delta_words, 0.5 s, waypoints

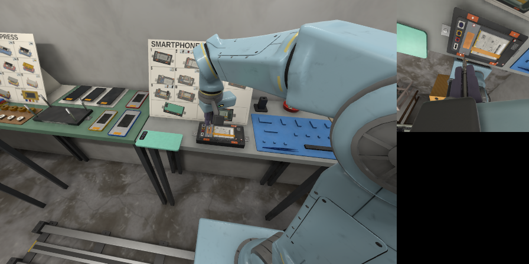R 34 324 363, 0 100 1, 93 0 37, 7. Base. Head 8 46. Camera 426, 0 72 70, 100 0 0

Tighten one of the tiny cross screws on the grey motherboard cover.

R right 2 up 2 near 4 ccw 55 close 6 B500499500
